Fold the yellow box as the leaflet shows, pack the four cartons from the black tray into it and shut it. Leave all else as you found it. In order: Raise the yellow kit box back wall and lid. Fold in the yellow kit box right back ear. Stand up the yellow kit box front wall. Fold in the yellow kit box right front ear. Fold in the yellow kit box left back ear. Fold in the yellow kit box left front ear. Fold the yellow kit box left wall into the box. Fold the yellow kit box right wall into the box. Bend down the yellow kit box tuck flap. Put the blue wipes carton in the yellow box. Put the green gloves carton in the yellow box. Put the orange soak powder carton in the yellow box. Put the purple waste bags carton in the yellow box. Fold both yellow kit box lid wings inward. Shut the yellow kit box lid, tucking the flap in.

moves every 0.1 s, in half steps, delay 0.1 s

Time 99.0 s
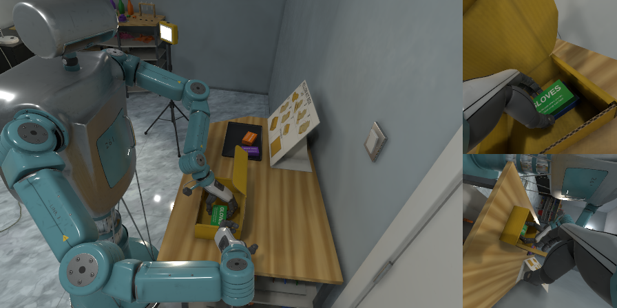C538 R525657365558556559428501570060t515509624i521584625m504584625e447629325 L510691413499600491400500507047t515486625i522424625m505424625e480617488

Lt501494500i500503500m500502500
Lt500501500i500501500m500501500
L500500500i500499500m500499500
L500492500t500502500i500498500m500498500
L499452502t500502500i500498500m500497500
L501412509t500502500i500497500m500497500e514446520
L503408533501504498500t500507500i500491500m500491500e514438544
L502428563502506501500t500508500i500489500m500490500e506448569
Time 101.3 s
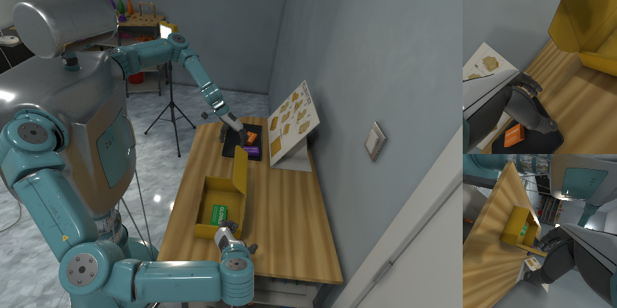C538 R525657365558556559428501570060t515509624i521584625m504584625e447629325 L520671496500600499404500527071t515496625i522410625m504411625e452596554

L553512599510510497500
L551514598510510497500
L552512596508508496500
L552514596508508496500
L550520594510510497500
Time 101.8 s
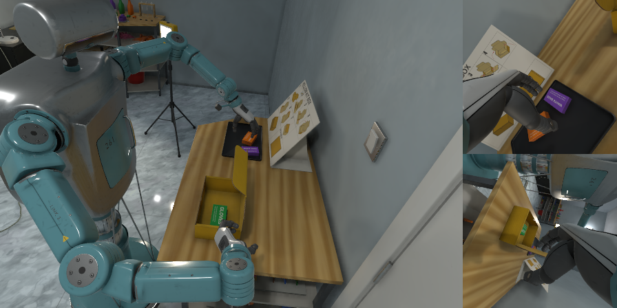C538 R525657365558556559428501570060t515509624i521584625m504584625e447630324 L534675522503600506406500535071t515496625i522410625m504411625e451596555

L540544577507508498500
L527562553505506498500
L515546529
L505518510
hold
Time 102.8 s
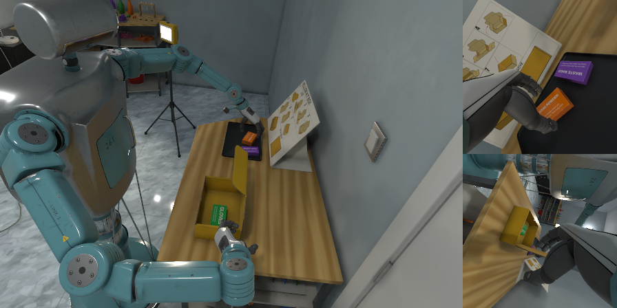C538 R525657365558556559428501570060t515509624i521584625m504584625e447630324 L543688540505599511408500540068t515496625i521413625m504413625e456608550

L500532500t500497500i500505500m500505500
L500520500t500497500i500505500m500505500
L500510500t500497500i500505500m500505500
Lt500496500i500505500m500505500
Lt500496500i500505500m500505500
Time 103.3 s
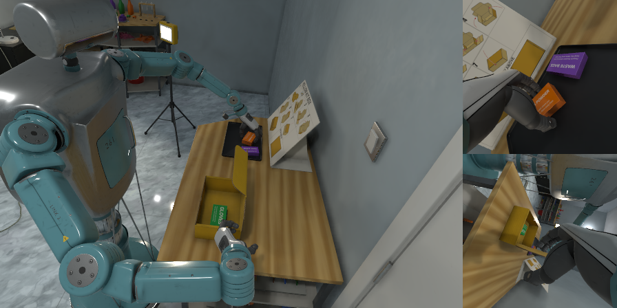C538 R525657365558556559428501570060t515509624i521584625m504584625e447630324 L543696540505599511408500540056t515491625i521420625m505420626e457612548

Lt500496500i500505500m500505500
Lt500496500i500505500m500505500
Lt500501500i500505500m500502500
Lt500496499i500502499
Lt500491499i500503499m500501499
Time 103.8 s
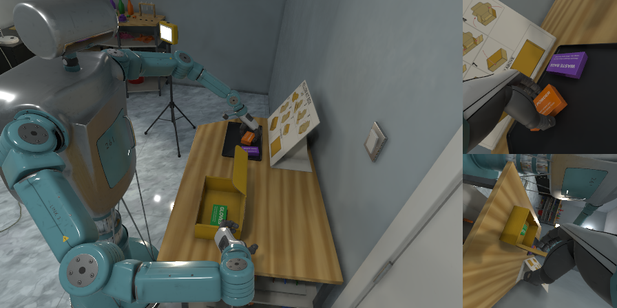C538 R525657365558556559428501570060t515509624i521584625m504584625e447630324 L543696540505599511408500540048t515489625i521427626m505426626e457613548

L500494500t501487499i500504499m500502499
L498458495i500506499m500503499
L493424485t501489499i500508499m500505499
L478424456500496500500m500506499
L463450428500492500500
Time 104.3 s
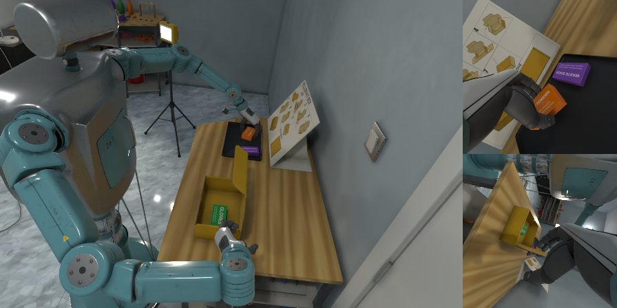C538 R525657365558556559428501570060t515509624i521584625m504584625e447630324 L542686538505599511408500540045t515486624i521426625m505426625e455607551

L456468411499492502500t500489499
L455476409499492502500
L456480407500490500500
L456480407498490499500
L456480407498490499500
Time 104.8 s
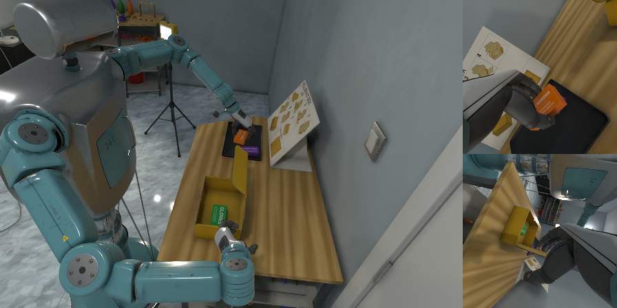C538 R525657365558556559428501570060t515509624i521584625m504584625e447630324 L530678514504599512405500533045t515487624i521427625m505427626e452598554

L455480409500490500500
L455482409499492502500
L456482407499492502500
L461484404500490500500e546498457
L466488402500490500500
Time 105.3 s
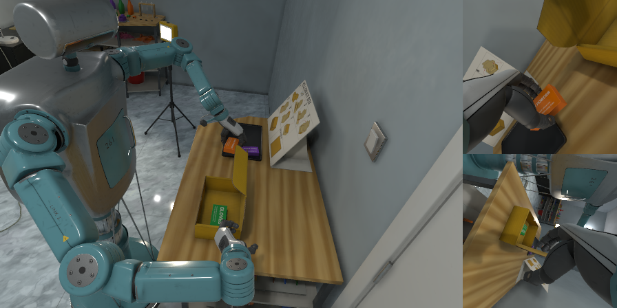C538 R525657365558556559428501570060t515509624i521584625m504584625e447630324 L518673489503599512403500525045t515487624i521427625m505427626e457599550

L476494397500492500500
L484502396499492502500
L490504396499490502500e559510411
L492504397500490500500e553510404
L492502397500492500500e545512402
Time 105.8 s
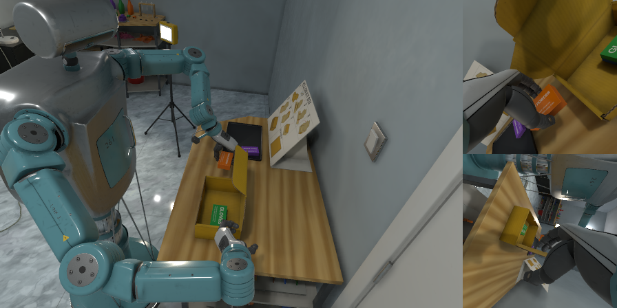C538 R525657365558556559428501570060t515509624i521584625m504584625e447629325 L513672462501599512401500516045t515487624i521427625m505427626e472601531

L492504397500492500500e537518396
L492506397500490500500e528518395
L494504402498490499500e519512403
L495502438e509508437
L497500480
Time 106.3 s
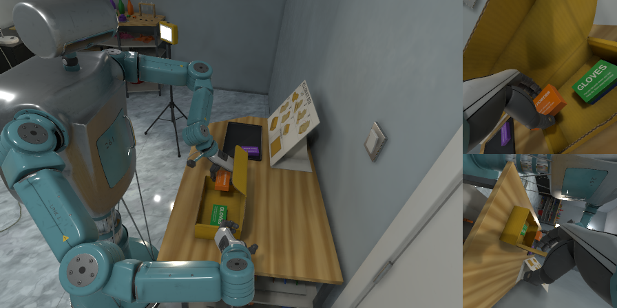C538 R525657365558556559428501570060t515509624i521584625m504584625e447629325 L511673435500599512400499507045t515487624i521427625m505427626e481605504

hold
hold
L500536500
L501572498
L500588500
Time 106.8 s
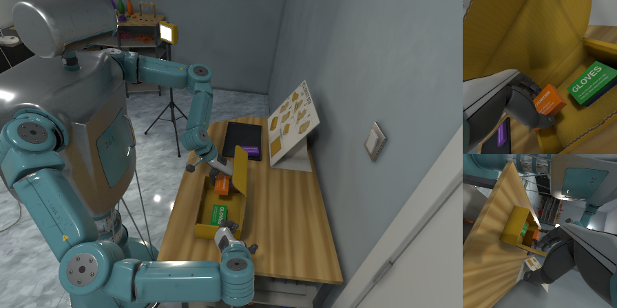C538 R525657365558556559428501570060t515509624i521584625m504584625e447629325 L511679434500599512400500507045t515487624i521427625m505427626e481607501

L499582502e493544485
L499558502
L500534500
L500520500
L500518500
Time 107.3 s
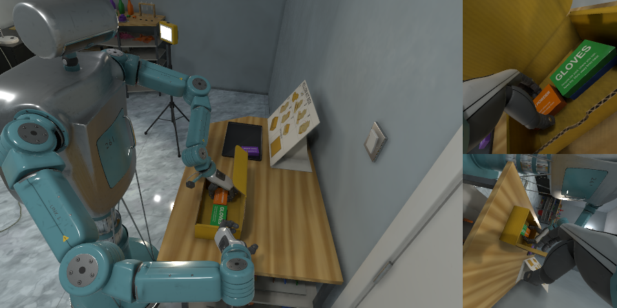C538 R525657365558556559428501570060t515509624i521584625m504584625e447629325 L511695435501599512400500507045t515487624i521427625m505427626e480617499

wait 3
Lt500491499i500505499m500503499
Lt500497500i500502500m500501500
L500498500t500501500i500499500m500499500
L500490500t500501500i500499500m500499500
L500452500t500502500i500498500m500498500
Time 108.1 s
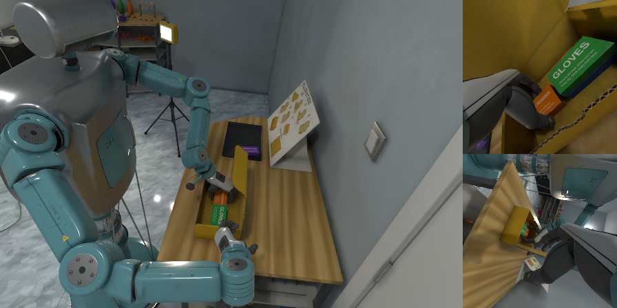C538 R525657365558556559428501570060t515509624i521584625m504584625e447629325 L511696435501599512400500507048t515488625i521426625m504426626e479619498

L501412503500498500500t500502500i500498500m500497500e511446515
L501396515500492500500t500505500i500493500m500493500e511436523
L501404532500484500500t500509500i500487500m500487500e505446532
L502436556498474499500t500507500i500488500e499466542
L504466574498466499500t500503500
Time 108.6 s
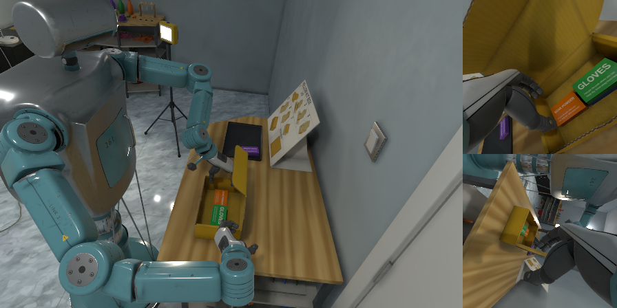C538 R525657365558556559428501570060t515509624i521584625m504584625e447629325 L511674439500599511400500499065t515495625i521416626m504415626e481607504

L504486581498462499500
L504492581498462499500t500499500
L502496580498462499500
L502496580498460499500e485498546
L504498581496460499500e484496543
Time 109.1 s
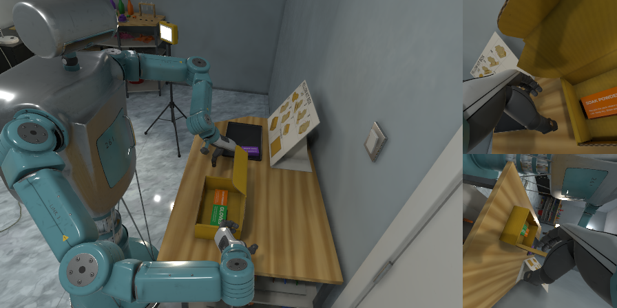C538 R525657365558556559428501570060t515509624i521584625m504584625e447629325 L512670461498600508406501465070t515496625i521411625m504411626e478606517

L507496579496462499500e481498546
L510498576496462499500e482496542
L515500570497462497500e483502534
L523504564498462495500e486504525
L530506558496462492500
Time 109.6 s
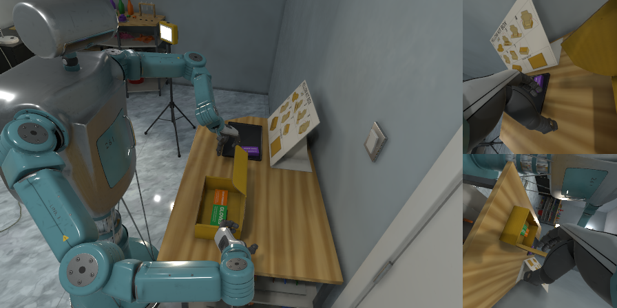C538 R525657365558556559428501570060t515509624i521584625m504584625e447629325 L515670481498600503425501434070t515496625i521411625m504411626e473605529

L535508554496464492500
L539508551497464490500
L539510549495462490500
L540512547495462490500
L540510547495464490500
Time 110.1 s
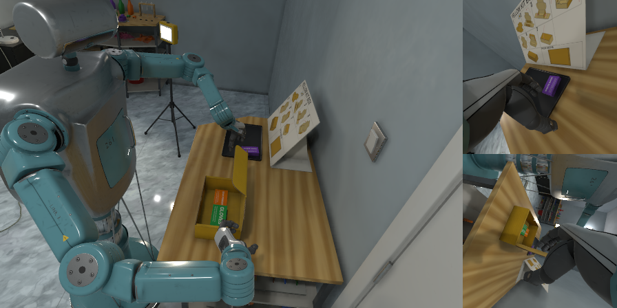C538 R525657365558556559428501570060t515509624i521584625m504584625e447629325 L525672495505600500453502412070t515496625i521411625m504411626e471608532

L540510547496464488500
L540510547498464489500
L542510548497464490500e507504486
L540512547495464490500e508506484
L539520544496464488500e508512479
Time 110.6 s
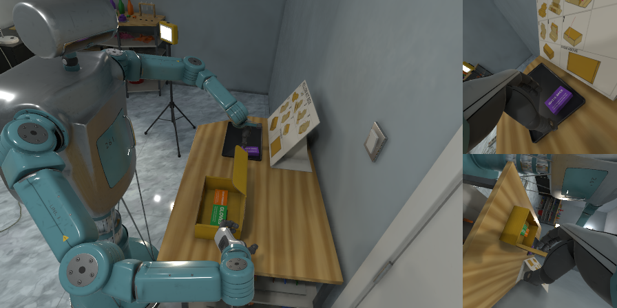C538 R525657365558556559428501570060t515509624i521584625m504584625e447629325 L536675508515599500485502401070t515496625i521411625m504411626e472610530

L533542538497470490500
L526558529498478493500
L513544516500488496500
L504516506
hold
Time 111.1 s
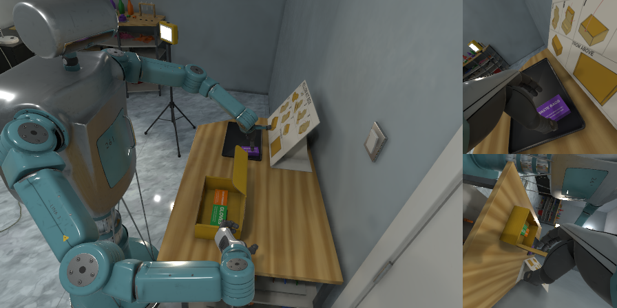C538 R525657365558556559428501570060t515509624i521584625m504584625e447629325 L543685515521598501506500400070t515496625i521411625m504411626e474616523

hold
L502514501t500498500i500503500m500503500
L503532503t500496500i500505500m500505500
L501542503
L500542500t500496500i500505500m500505500
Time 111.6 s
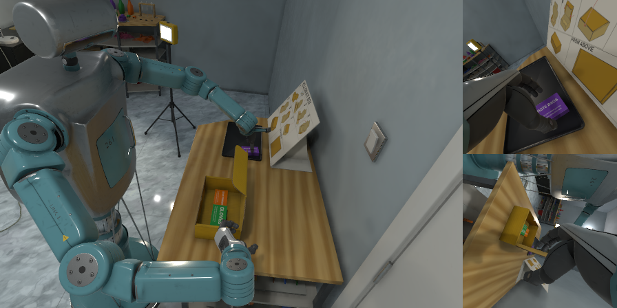C538 R525657365558556559428501570060t515509624i521584625m504584625e447629325 L543690516521598501506500400064t515494625i521414625m504415626e474618522

L501532498t500496500i500505500m500505500
L500520500t500496500i500505500m500505500
L500508500t500496500i500505500m500506500
Lt500496500i500505500m500506500
Lt500496500i500505500m500506500
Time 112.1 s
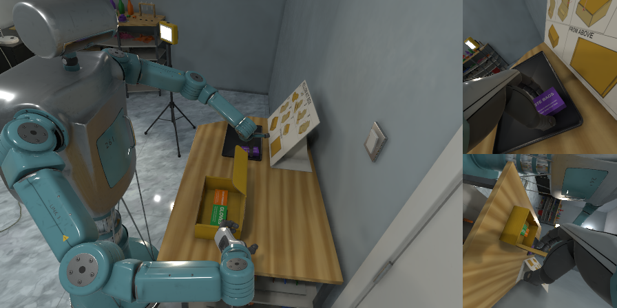C538 R525657365558556559428501570060t515509624i521584625m504584625e447629325 L543695516521598501505500400051t515488625i521422625m505422626e474622519

Lt500496500i500505500m500506500
Lt500496500i500505500m500506500
Lt500501500i500505500m500500499
Lt500496500i500502500m500501499
Lt500491499i500503499m500502499
L498494499500502500500t501486498i500505499m500504499
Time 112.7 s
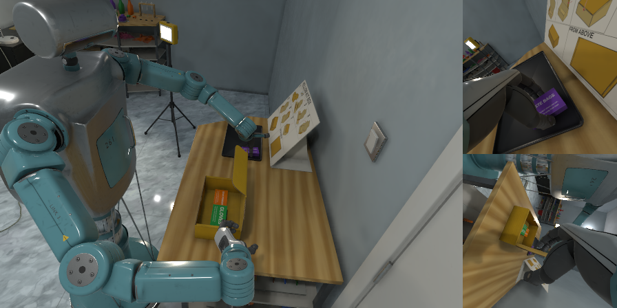C538 R525657365558556559428501570060t515509624i521584625m504584625e447629325 L543695516521598501505500400045t515487625i521427626m505427625e474622519

L495460496500504500500
L492424488500510500500i500507499m500506499e498454540
L479426475500520500500t500489499
L466450464499530502500
L462470458499536502500
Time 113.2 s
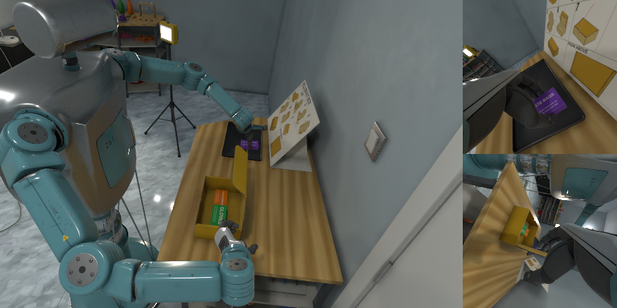C538 R525657365558556559428501570060t515509624i521584625m504584625e447629325 L540683512521598499494500400043t515485624i521427626m505427626e473615527

L461480456500538500500
L461484456500538500500
L460484457500538500500
L462484458499536502500e490484522
L463484456499536502500e491484518
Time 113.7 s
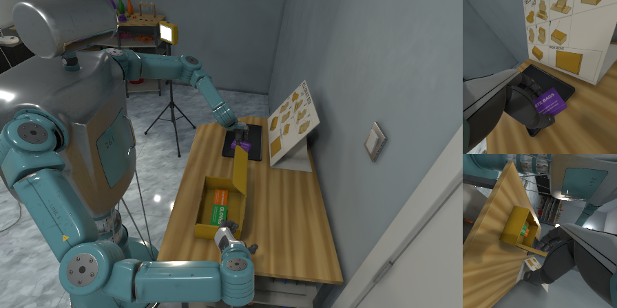C538 R525657365558556559428501570060t515509624i521584625m504584625e447629325 L529677500520598492460500408043t515485624i521427626m505427626e468611536

L463482456500536500500e489488517
L461484456500538500500e490490515
L464486454499538502500e494490511
L467486451499536502500
L472488445500536500500
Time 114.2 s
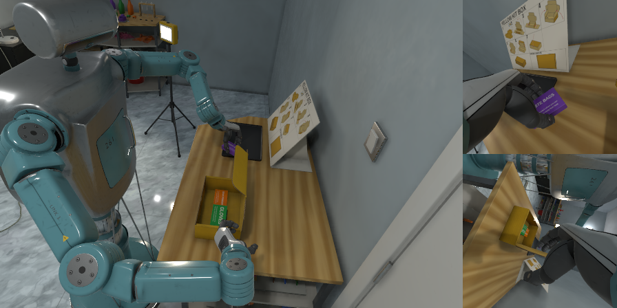C538 R525657365558556559428501570060t515509624i521584625m504584625e447629325 L519673488515598486432500427043t515485625i521427626m505427626e466608540

L476492440500538500500
L482496434499538502500
L489500426498536499500e519498473
L493502421498536499500e523498466
L493502421500536500500e524500464
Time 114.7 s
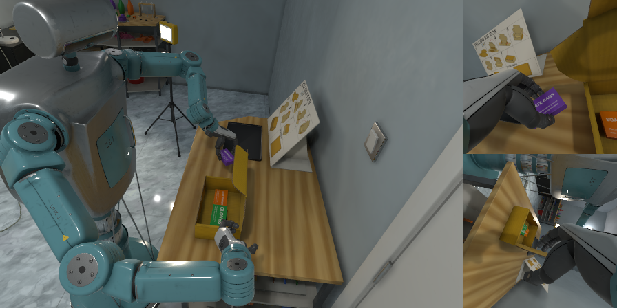C538 R525657365558556559428501570060t515509624i521584625m504584625e447629325 L514671469510598481411500454043t515485625i521427626m505427626e468608537

L493504421500536500500e523502462
L496504419500538500500
L496504419500538500500
L494504419499536502500
L494502419497536501500e520496458
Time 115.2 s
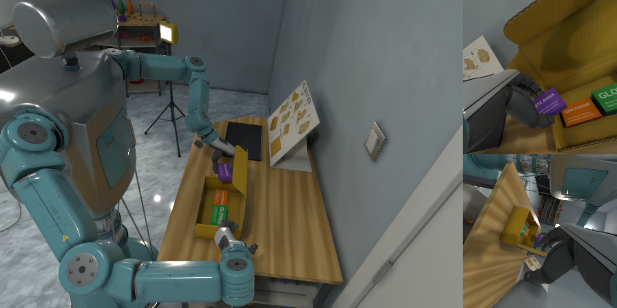C538 R525657365558556559428501570060t515509624i521584625m504584625e447629325 L512673448503598480401500487043t515485624i521427626m505427626e474608526

L494502425498534499500
L496500454500522500500
L499500485500508500500
hold
L499500502
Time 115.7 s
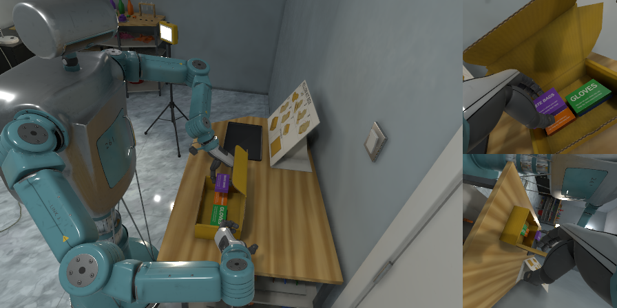C538 R525657365558556559428501570060t515509624i521584625m504584625e447629324 L511673435498598480400500507043t515485624i521427626m505427626e478608518

hold
hold
L500526500
L500552500
L500564500
L500560500e495532490
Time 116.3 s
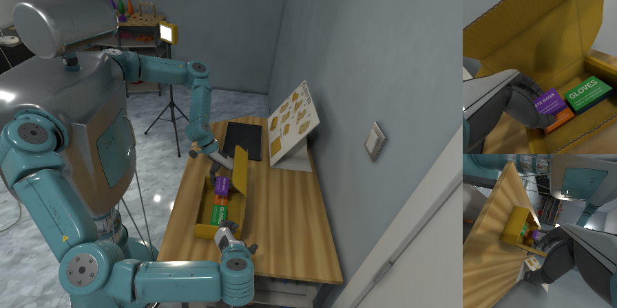C538 R525657365558556559428501570060t515509624i521584625m504584625e447629325 L511678435498598479400500507043t515485625i521427626m505427626e477611517

L500544500e496522492
L500528500e498514495
L500522500
L500518500
L500510500
